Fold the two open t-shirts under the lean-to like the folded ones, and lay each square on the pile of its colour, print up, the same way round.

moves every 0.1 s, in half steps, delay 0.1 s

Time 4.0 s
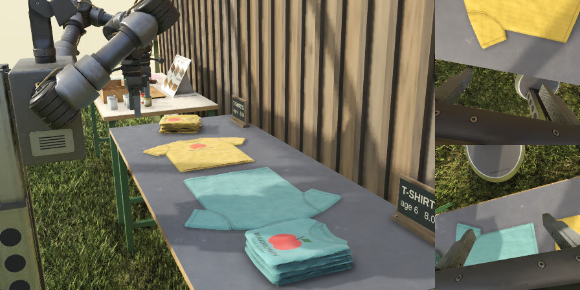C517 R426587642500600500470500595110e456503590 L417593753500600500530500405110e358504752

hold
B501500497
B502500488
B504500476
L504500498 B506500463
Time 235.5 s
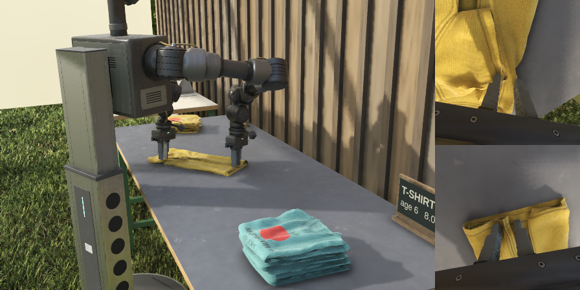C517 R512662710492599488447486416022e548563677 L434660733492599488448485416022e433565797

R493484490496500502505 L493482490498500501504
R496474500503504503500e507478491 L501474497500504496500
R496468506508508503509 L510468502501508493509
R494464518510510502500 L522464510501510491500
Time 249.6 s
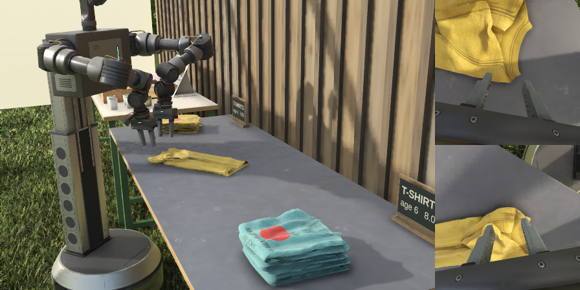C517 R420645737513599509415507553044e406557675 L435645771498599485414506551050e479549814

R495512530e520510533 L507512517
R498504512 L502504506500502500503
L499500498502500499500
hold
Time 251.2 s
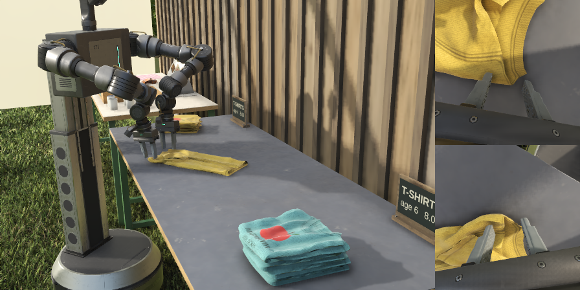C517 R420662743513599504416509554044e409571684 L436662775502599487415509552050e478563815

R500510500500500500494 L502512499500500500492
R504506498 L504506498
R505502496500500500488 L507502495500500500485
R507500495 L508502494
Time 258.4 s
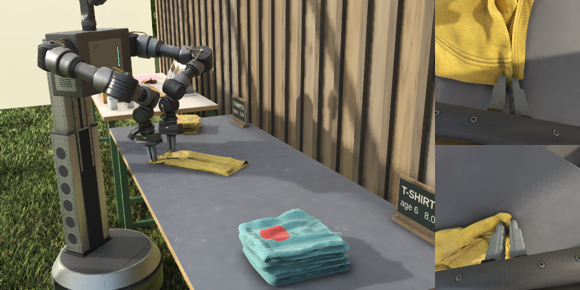C517 R423664741513599504416509554008e408571682 L441664772502599486415509552008e479564817

R504470498500500500495 L504470498500500500495
R502466499 L504466498
R502464499e508466499 L502462499
R503462497e508462499 L502462499
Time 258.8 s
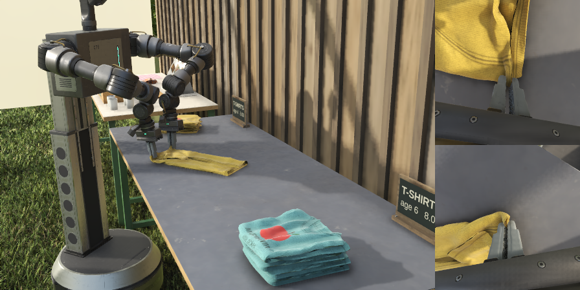C517 R424658740513599504416509554003e409565681 L441658772502599486415509552004e480558817

R505458496 L506458498
R505454496501500502500 L507454497503500501500
R507452495 L508450494503500503500e501450497
R508450494502500504500e498476496 L509448492e503448501
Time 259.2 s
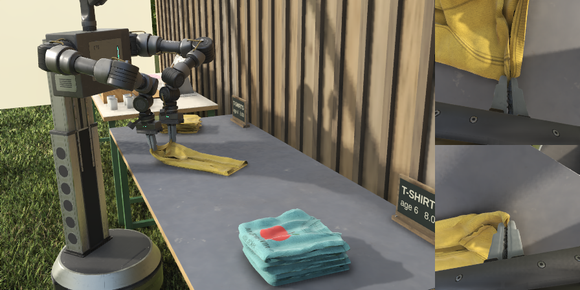C517 R425649740512599505416508554003e410557680 L442649771502599487415508552004e480549817

R512446493e501440493 L513446490501502502500e501448508
R511446491e506420498 L514448492e501450508
R514444492501498502500e501422497 L516446491501500502500e497468503
R512450493502498504500 L515450494502500504500e498458510
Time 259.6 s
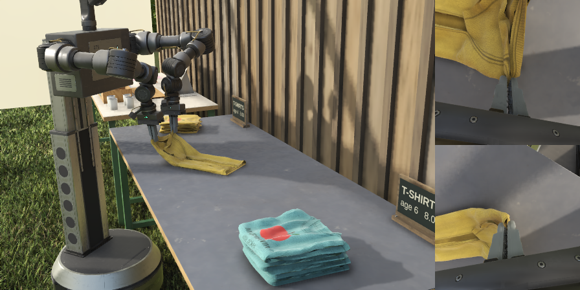C517 R427638738511599505416507554003e410544679 L445638769500599488415507553004e481540818

R516450491503500503500 L518452490502500504500
R515454489503500503500 L519452488502500506500
R515454489502500504500 L519452488504500505500
R516458491502500504500 L519456490
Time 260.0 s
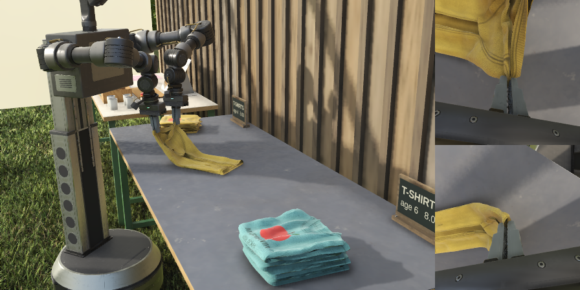C517 R430628736509599507415504553003e408537677 L449627767497599489415503552004e480531820

R519458490502500504500 L521458487502502504500
R519460490502500504500 L521462487502500504500
R512474493502500504500 L512476493
hold
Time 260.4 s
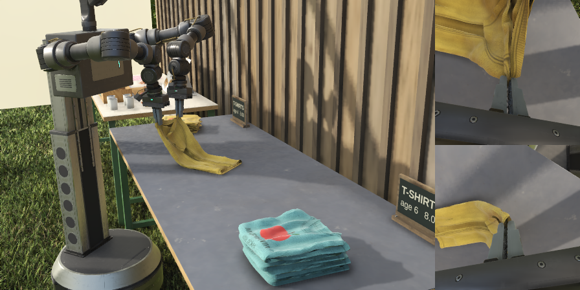C517 R434619734506599508415501553003e406531676 L453619765495599491415500553004e479526822

hold
L500500500
hold
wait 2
R470500517499500498500e504490509 L471500519
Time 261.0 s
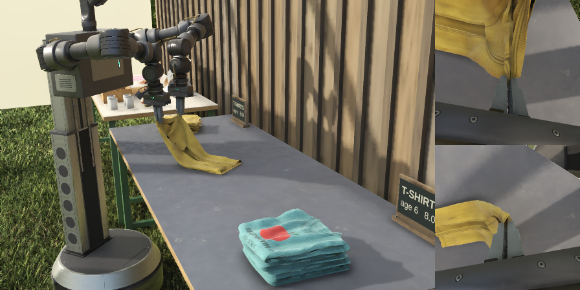C517 R434619734505599509415500553003e406531675 L453619764495599491415500553004e479526822

R443500535498500496500e510490518 L443500535499500498500
R435498541 L435500541498500496500
R441498536499500498500 L442500538
R454500526499500498500 L455500528499500498500
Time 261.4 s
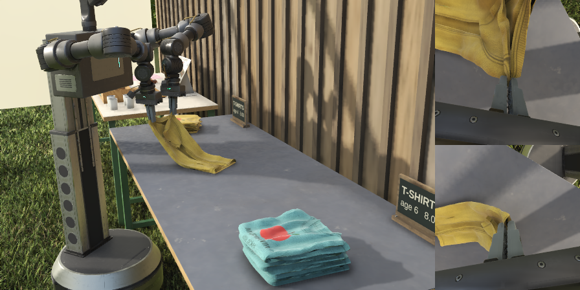C517 R424619740508599508416502553003e408530678 L443619771497599490415502553004e479525821

R465502519497500497500e516482532 L465500519499500498500
R478500514e512472528 L477500512498500496500
R487500510499500498500e506474524 L487500510
R500500500 L501500502
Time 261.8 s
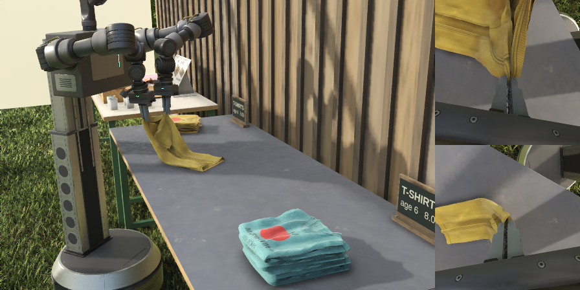C517 R417619744509599506416505553003e411527684 L437619775499599489415505552004e478524819

R513500490501500502500 L514500492501500502500
R527500482502500504500 L529500481502500504500
R540500477 L539500475502502504500e504500514
R547500472502498504500 L547500472502502504500e502498510
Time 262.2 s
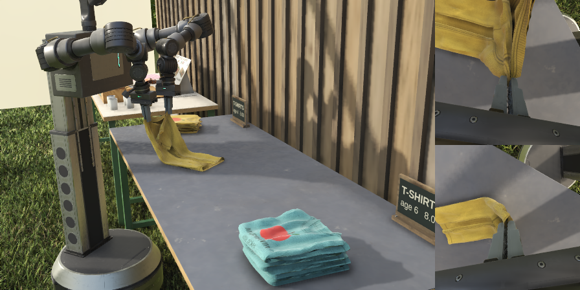C517 R422619741508599507416503554003e409526681 L441619772497599490415503553004e479525821

R548500471 L549498468
R548500469503500501500 L549500468501500502500
R546500470503500501500 L548502471502500504500
R543506473502500504500 L546508474
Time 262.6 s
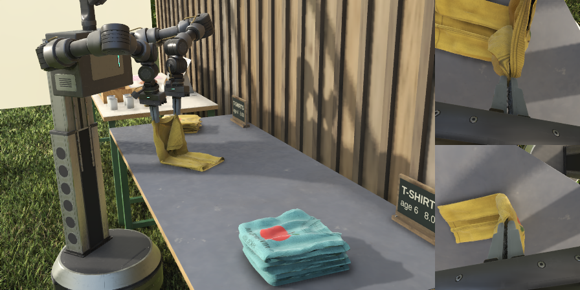C517 R432619735506599509415500553003e406528677 L451619766494599491415500553004e480526822

R538516477502500504500 L542514476503500503500
R536528478502500504500 L538528477503500503500
R536540478502500504500 L536540476502500504500
R534548479502500504500 L536548476502500504500
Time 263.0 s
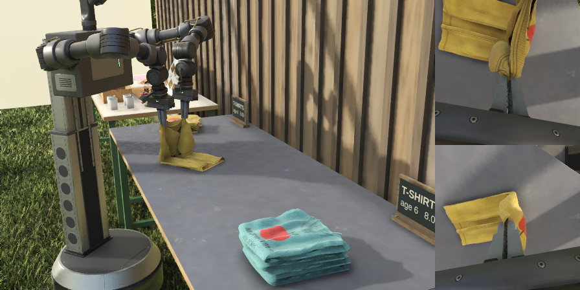C517 R439624730503599510415497553003e407532676 L459624761492599493415497553004e480530819

R534552479503500503500 L537552475502500504500
R534552479503500503500e508532508 L536552478502502504500
R533550480502498504500e508532509 L534550479502502504500e494530470
R534544479501498502500e508542509 L536546478
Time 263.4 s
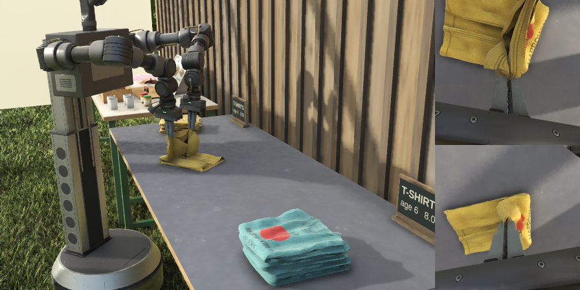C517 R447635726499599512415493552003e409540677 L467635756488599495416493554004e479538814

R534542479501500502500 L537540475501500502500
R536546476 L537544475
R538544477501500502500 L537542475
R536542478 L536542478502500499500
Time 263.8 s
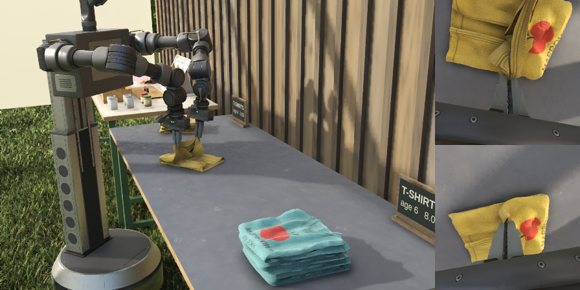C517 R454644721498599513415491552003e411548680 L475644751487599495416491554004e477545807

R534540479 L534540479503500501500
R532536482502500499500 L531536480
R527530482503500501500 L527530482501500502500
R524526485 L524526485
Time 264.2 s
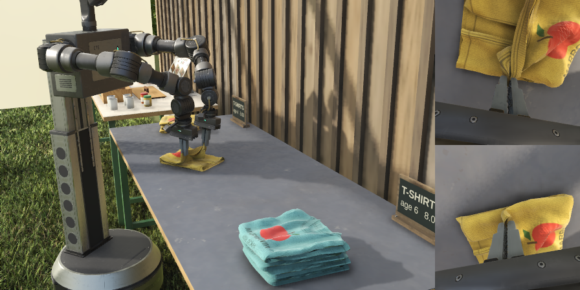C517 R460651717497599514415490552003e412552684 L481651747486599497416490554004e474550802

R521522487 L522522486
R519518488 L519520490
R516516491 L517516489
R514514492 L516512491
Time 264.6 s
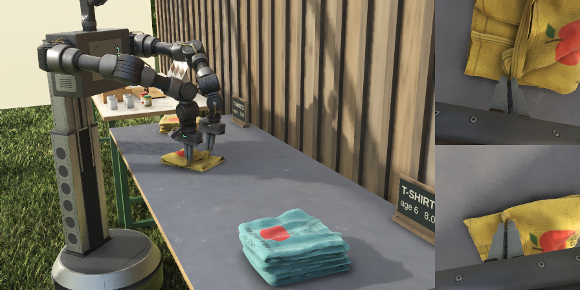C517 R464655715497599515415489552003e414556688 L485656745485599497416489554004e471555796

R512510493 L511510491
R508506494
L502502499
L501500502499500498500
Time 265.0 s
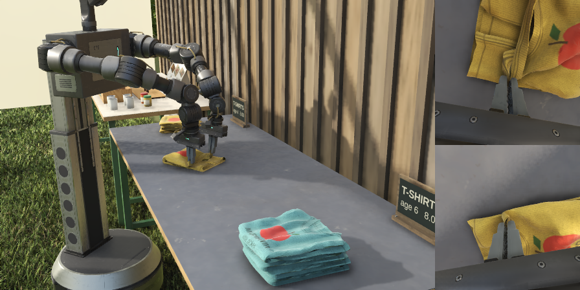C517 R466657713497599515415490552003e415558691 L487657743485599497416489554004e468558792

hold
hold
hold
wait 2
R505502496497500499500 L507502495
